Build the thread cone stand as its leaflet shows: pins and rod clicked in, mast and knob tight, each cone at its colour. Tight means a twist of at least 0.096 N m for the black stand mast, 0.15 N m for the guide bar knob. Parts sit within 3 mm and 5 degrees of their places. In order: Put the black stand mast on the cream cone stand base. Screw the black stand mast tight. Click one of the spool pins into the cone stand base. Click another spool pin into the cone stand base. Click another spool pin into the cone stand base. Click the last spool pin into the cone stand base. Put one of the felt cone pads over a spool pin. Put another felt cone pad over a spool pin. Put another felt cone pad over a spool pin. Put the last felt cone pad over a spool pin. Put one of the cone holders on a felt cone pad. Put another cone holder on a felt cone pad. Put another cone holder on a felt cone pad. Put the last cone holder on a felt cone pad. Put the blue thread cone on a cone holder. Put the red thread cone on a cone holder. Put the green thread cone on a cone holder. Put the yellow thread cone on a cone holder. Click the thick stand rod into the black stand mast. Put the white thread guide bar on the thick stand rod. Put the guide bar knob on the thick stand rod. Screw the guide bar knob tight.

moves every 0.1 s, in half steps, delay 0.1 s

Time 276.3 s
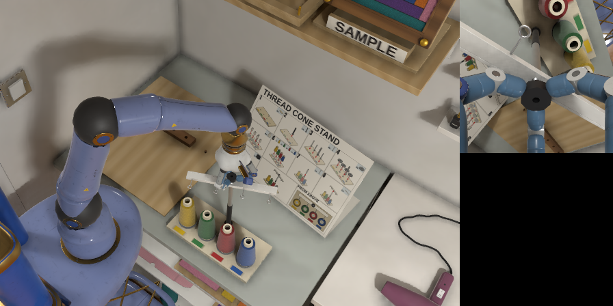C554 R516789441499600499401499511022t500481631i517509631m484509631e447695413

R500508500
R500508500
R500510500
R499510502
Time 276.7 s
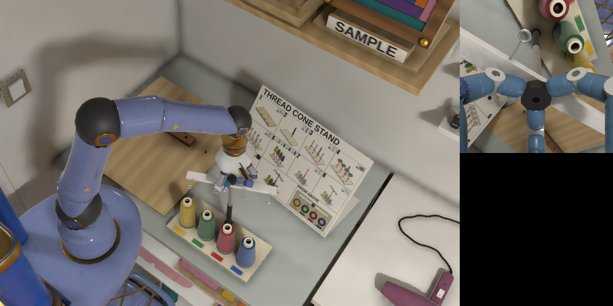C554 R516791441499600499401499511022t500481631i517509631m484509631e448695413

R499498502
Rt500507497m512495494
hold
hold
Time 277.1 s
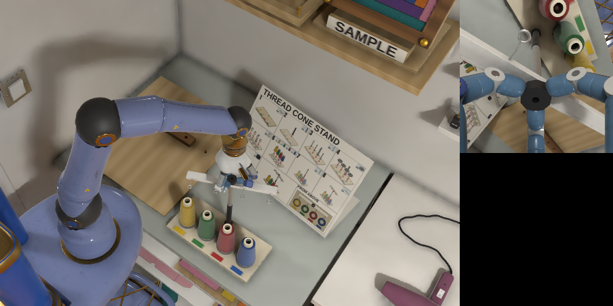C554 R516791441499600499401499511022t500480631i517509631m484509631e448695413

R500500500
hold
R499500502500510500500t500508496i486493491m513494492
R499500502500526500500
R500500500501552498500t500509496
R500500500501582498500
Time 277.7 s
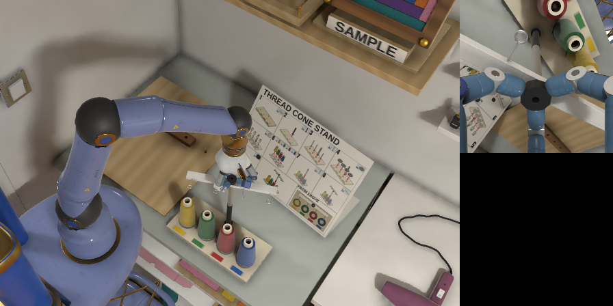C554 R516791441499600499402499520022t500480631i517508631m484509631e447695413

R500500500500602500500
R499500502500608500500
R499500502500610500500
R499500502500610500500
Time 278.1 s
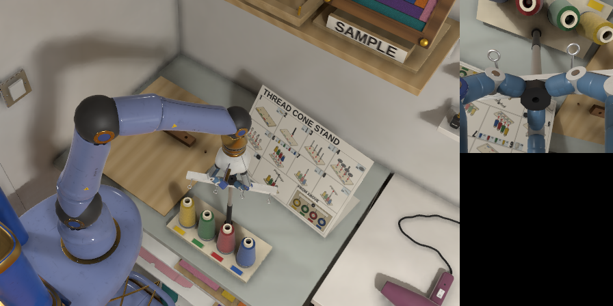C554 R516791441500600499438500579022t500480632i517508631m484509631e447695414

R499500502500608500500
R498500499500608500500
R498500499500608500500
R497500501501610498500
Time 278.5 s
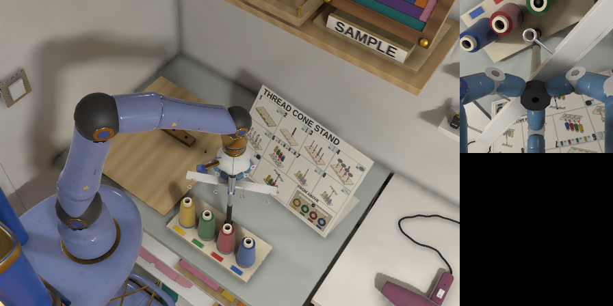C554 R516791441500600499516501599022t500480632i517508631m484509631e446695416

R497500501501610498500
R497500501500608500500
R499500502500608500500
R499500502501608498500t500508495i486494491m514493491
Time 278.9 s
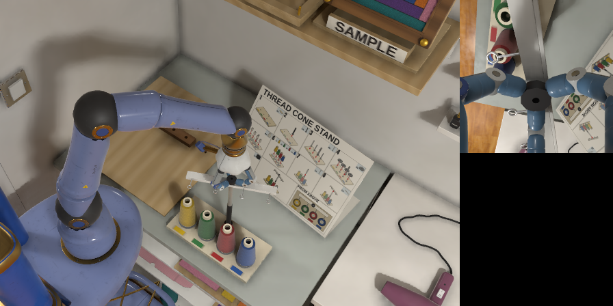C554 R516791441500600499583501556022t500481632i516509631m484509631e446695417

R497500501501608498500
R497500501500610500500
R499500502500610500500
R499500502501610498500
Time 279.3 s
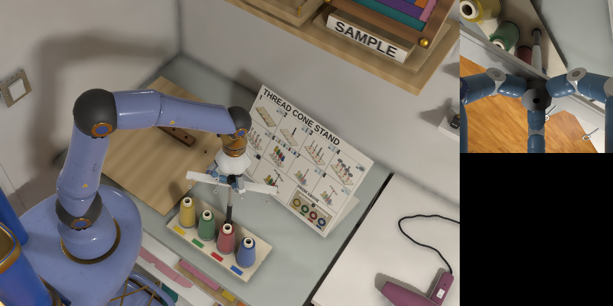C554 R516791441499600499597500477022t500481631i516509631m484509631e446695418

R497500501501608498500
R499500502501608498500
R499500502500608500500e501500498
R499500502500608500500
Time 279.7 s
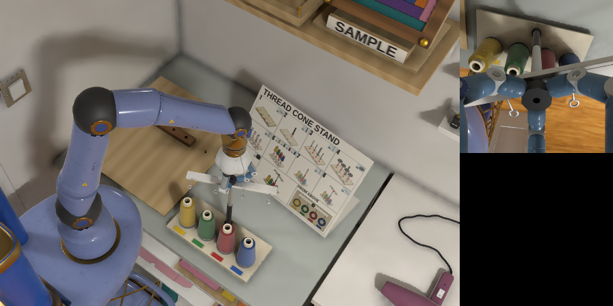C554 R516791441500600499549500413022t500481631i517509631m484510631e445695420

R499500502501610498500
R498500504499610497500
R499500502500608500500
R499500502500608500500
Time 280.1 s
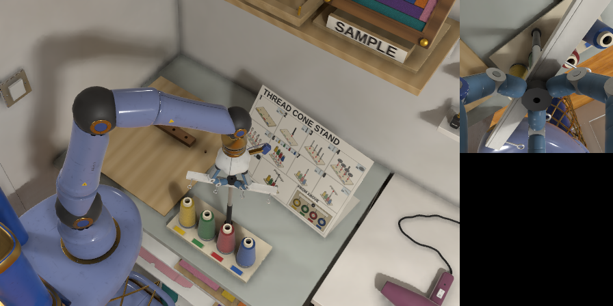C554 R516791441500600499480499402022t500481631i517509631m484510631e445695420

R499500502501594498500
R499500502499566497500
R499500502500538500500
R499500502500516500500
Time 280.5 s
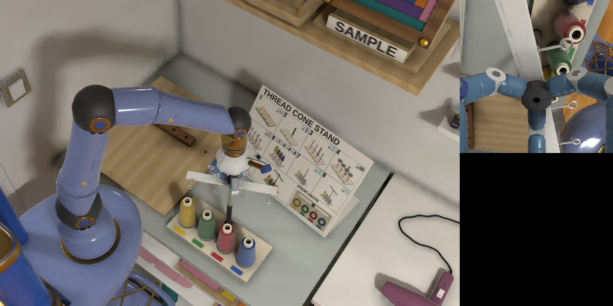C554 R516791441500600499417500445022t500481631i517509631m484510631e445695421

hold
hold
R499500502500492500500t500506497i488495493m510494494
R499500502500484500500t500502499i496498498m504498498
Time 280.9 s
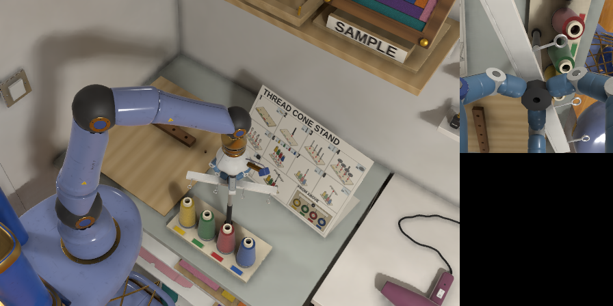C554 R516791441500600499413500451022t500481631i517509631m484510631e445695421

R499500502500466500500t500499500i500500501m500501500
R499498502500444500500t500499500i501500500m499501500
R499498502498418499500t500498500i501501500m499501500
R500498500498396499500t500498499i501501499m498501499
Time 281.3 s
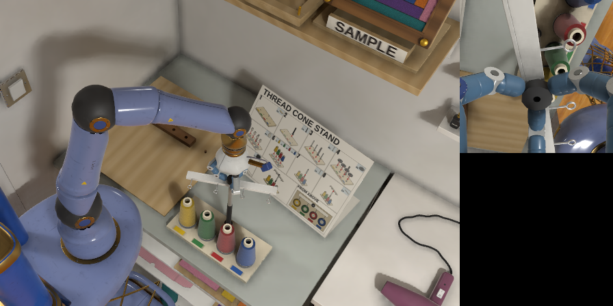C554 R516791441500600500428500431025t500479632i519510632m483510632e445695421

R500498500499388502500t500495500i503501499m496503500
R500496500499388502500i504502500m495502501
R500498500500386500500t500497501i504502500m496502501
R500498500500386500500i502501501
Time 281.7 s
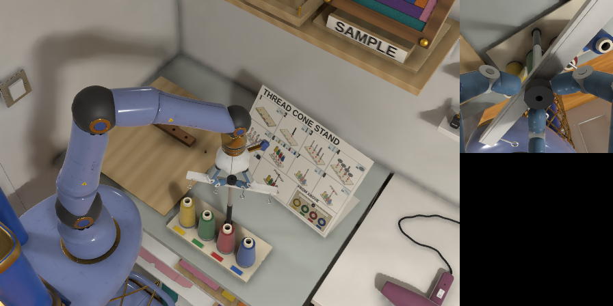C554 R516791441500600499489499401031t500476631i521512632m481512631e445695420

R500500500500386500500i500500501
R500500500500388500500
R500500500500388500500i499500500
R500500500499386502500
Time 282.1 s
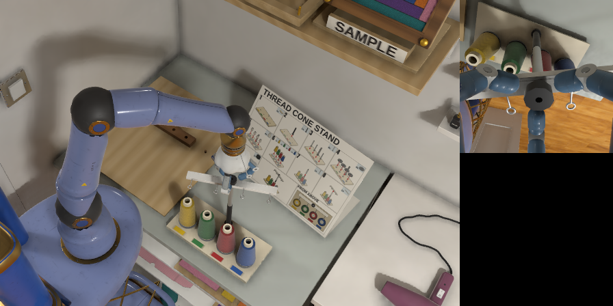C554 R516790441501600500576499434037t500474632i523513633m478513632e444695419

R501500498497386501500
R500500500500386500500e505500489
R500500500500386500500
R501500498500388500500
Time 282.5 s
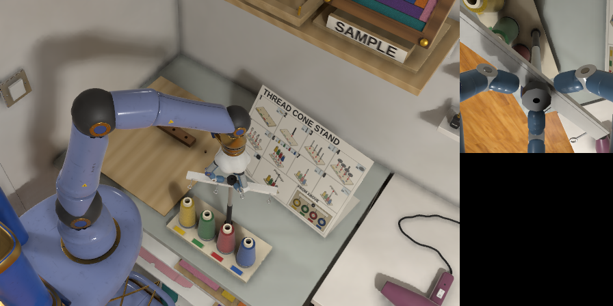C554 R516791441500600500599500514037t500474632i523513633m478513632e445695417

R500500500499388502500
R500500500499386502500
R500500500500386500500
R500498500500388500500
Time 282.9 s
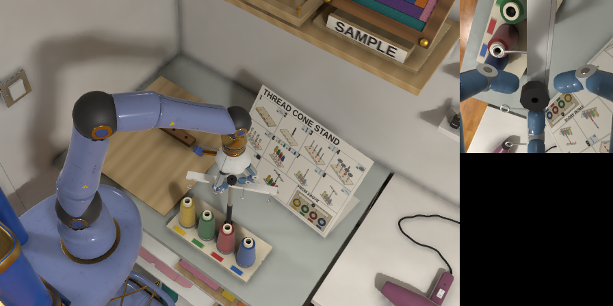C554 R516791441499600500554500584037t500474632i523513633m478513632e446695416

R500498500498386499500
R500500500498386499500
R500500500499386502500
R500500500499386502500
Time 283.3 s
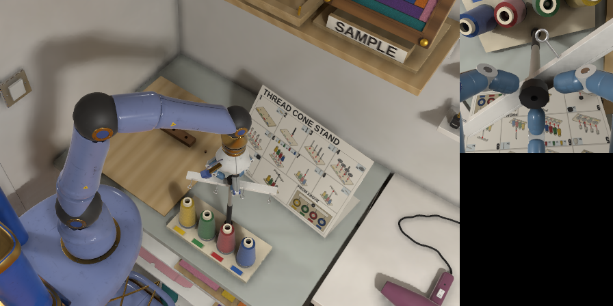C554 R516791441500600500482500598037t500474632i523513633m478513632e446695415

R500500500500388500500
R498500499500390500500
R500498500500406500500
R500500500500430500500e505502489
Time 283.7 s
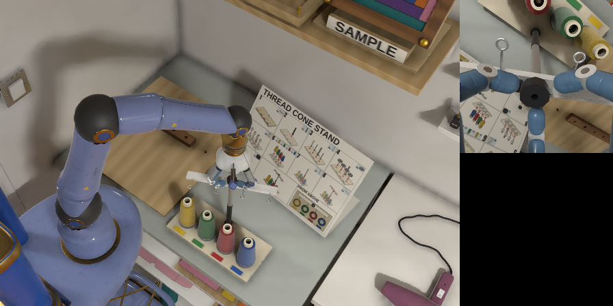C554 R516791441499600499409499542037t500474632i523513633m478513632e447695414

R499500502500462500500
hold
hold
R500500500500500500500
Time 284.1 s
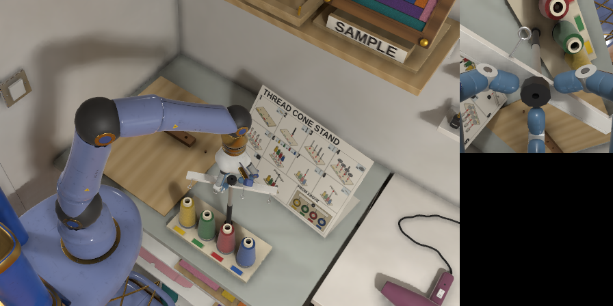C554 R516790441499600499401499510037t500474632i523513633m478513632e447695413

hold
Rt500503500i497499500m502499500
Rt500505500i496497500m504498500
Ri496497500
Rt500503500i496497500m504498500
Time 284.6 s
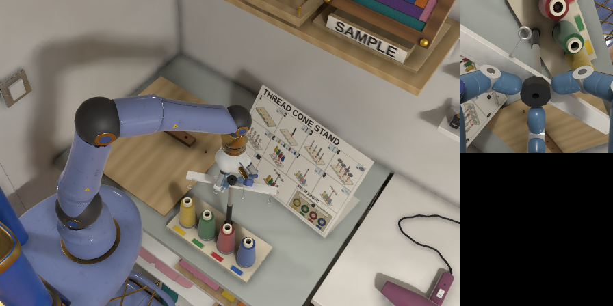C554 R516791441499600499401499510030t500477632i520512633m480512632e447695413

Rt500498500i495498500m504498500
Ri499500500m504498501
Rm504497500
Ri501501499m504497500
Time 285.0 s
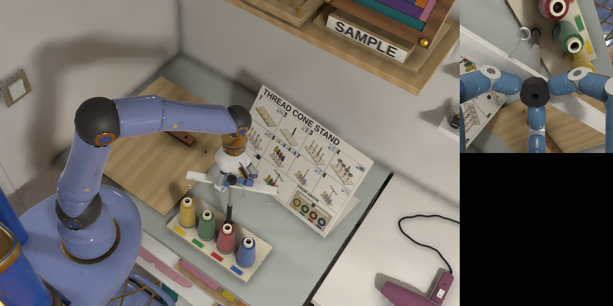C554 R516790441499600499401499510026t500476632i518510633m484509633e447695413

Rt500505498i493496496m504497496
Rt500508496i488493493m508495493
R501500498500504500500m507496494
R500498500500518500500t500507497m509495494
R500498500500538500500i489494493
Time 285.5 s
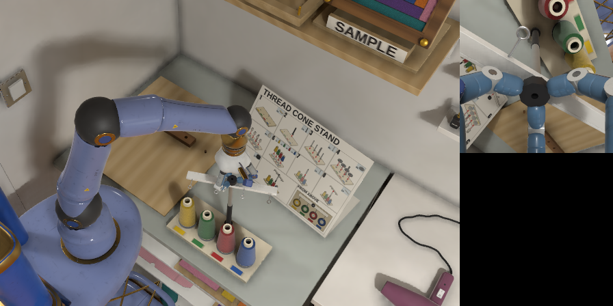C554 R516791441499600499401499513022t500478632i517510632m486508631e447695413

R500498500500568500500
R500498500500594500500t500508496i488493493
R500500500500606500500t500509495i487492491m511494492
R500500500498610499500t500510494i486491490m512493491
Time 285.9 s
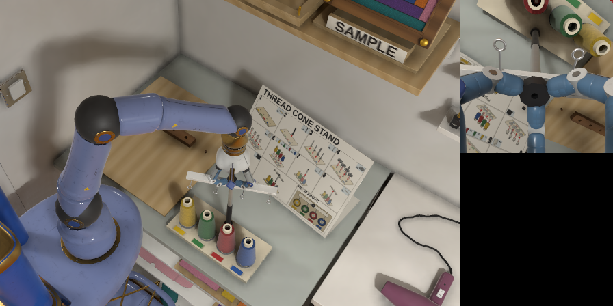C554 R516791441499600499423500564022t500478632i516510632m486508632e447695414

R498498499498610499500i485491489m513493490
R498498499501608498500m513493491
R496498498501608498500
R496498498500610500500
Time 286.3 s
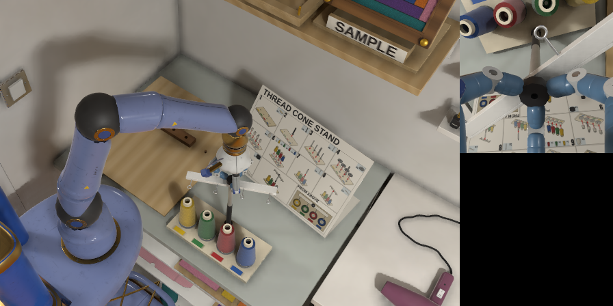C554 R516791441499600499495501600022t500478632i516510632m486508632e447695416

R496500498500610500500
R496500500500608500500
R496500500498608499500
R496500500498610499500
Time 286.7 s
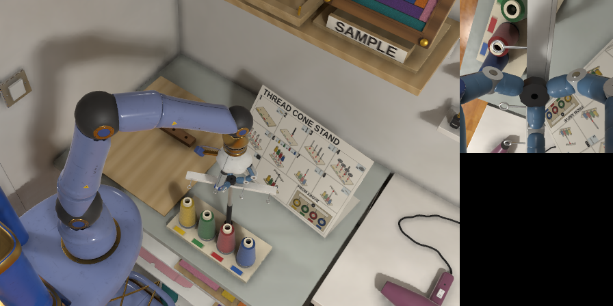C554 R516791441499600499570501572022t500478632i516510632m485508632e446695417

R493500501500610500500
R493500501500608500500
R495500502498608499500
R494500504498610499500
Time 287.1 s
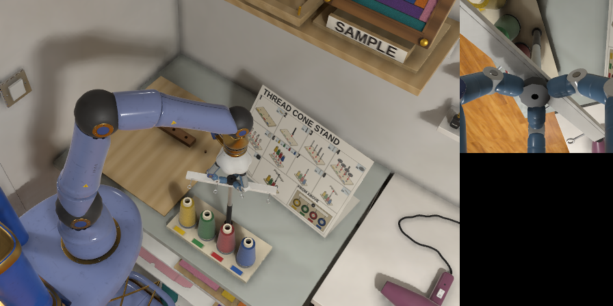C554 R516791440499600499600501498022t500479632i516510632m485509632e446695418

R494500504501610498500
R496500505501608498500
R496500505500608500500
R498500506500608500500
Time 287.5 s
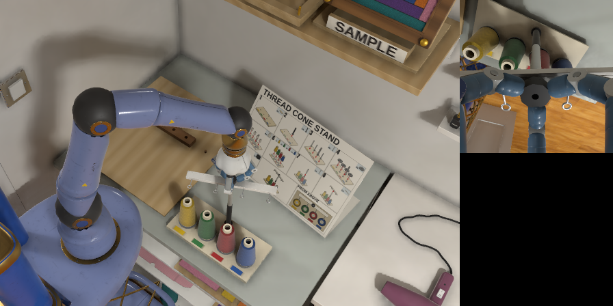C554 R516791440499600499566500425022t500479632i516511632m486509632e445695419

R498500506498608499500
R498500506498608499500e500500500
R498500506500608500500
R500500506500610500500
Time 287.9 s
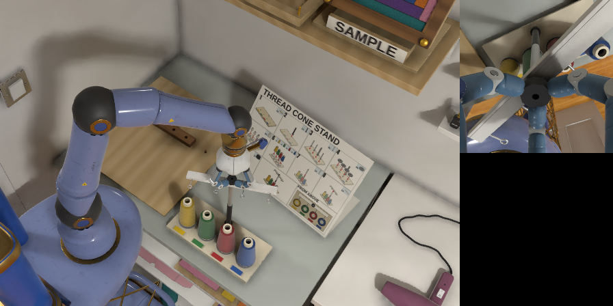C554 R516791440499600499490499400022t500479631i516511632m486509632e445695420

R500500506500610500500
R500500504501604498500
R500500504501580498500
R501500503500552500500
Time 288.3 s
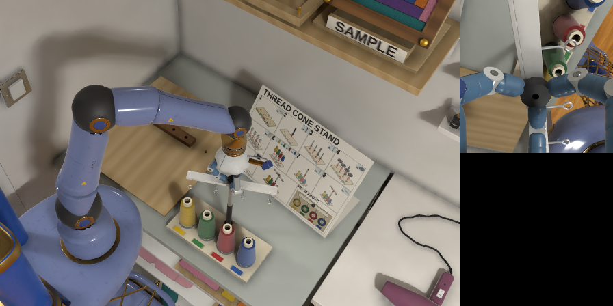C554 R516791441499600499423499437022t500479632i517510632m486509632e445695421

R501500503500526500500
hold
R501500503500500500500
hold
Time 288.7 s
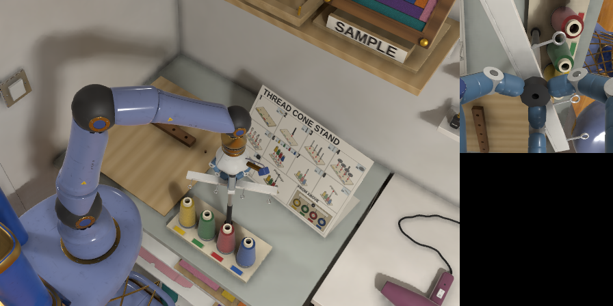C554 R516791441499600499413499451022t500479632i517510632m486509632e444695421

R501500503500498500500t500507496i488493492m510494494
R501500503500492500500t500502499i495497498m504498498
R501498503500484500500t500499500i501500500m499500500
R501498503500466500500t500498500i501500500m499501500
R502500501500444500500t500498500i501500500m498501500
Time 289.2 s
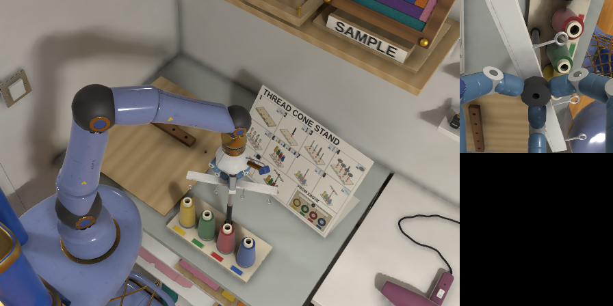C554 R516791441499600499415499447024t500478632i517511633m485509632e445695421

R500500500500418500500t500497500i502500500
R500500500500398500500t500495500i505501499m494503500
R500498500500388500500t500497500i505501499m493503500
R502498501500386500500
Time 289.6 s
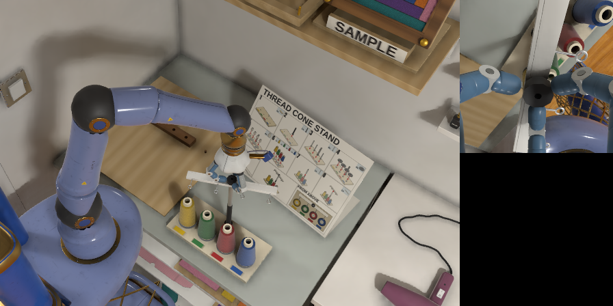C554 R516791441500600499458499409030t500475632i520513633m483511632e444695421

R502500501500386500500t500500501i501500500
R501500498500388500500
R501500498498388499500
R500500500498386499500
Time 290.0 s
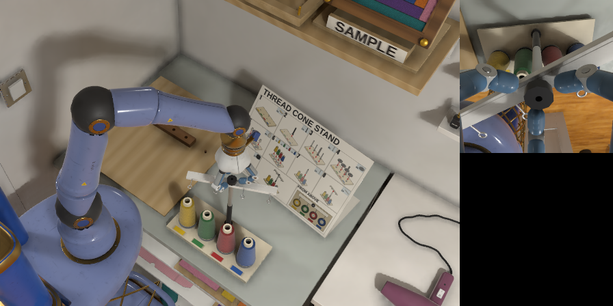C554 R516791441501600499532499405037t500473632i523513632m477513632e444695419

R500500500499386502500
R501500498499388502500
R500500500500388500500
R500500500500386500500
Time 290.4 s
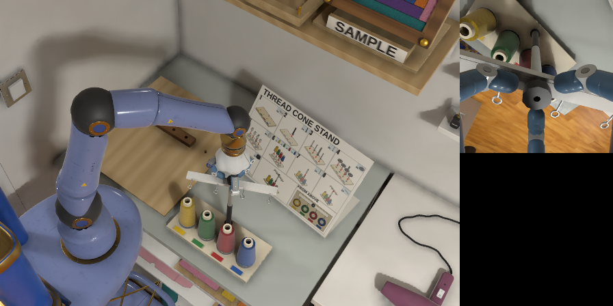C554 R516791441501600500596499471037t500473633i523513632m477513632e445695419

R500500500500386500500e505500489
R501500498498386499500
R501500498498386499500
R499500502499386502500
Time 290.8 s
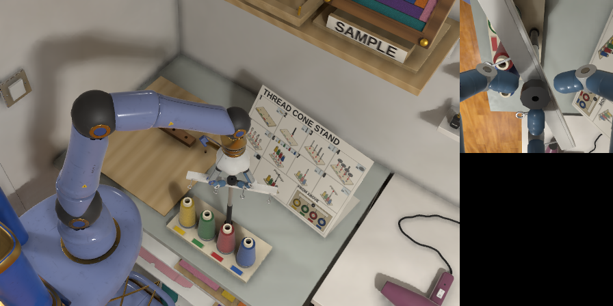C554 R516791441501600501584499554037t500473633i523513632m477513632e445695417

R500500500499388502500
R503498499500388500500
R501498498500386500500
R500500500498386499500
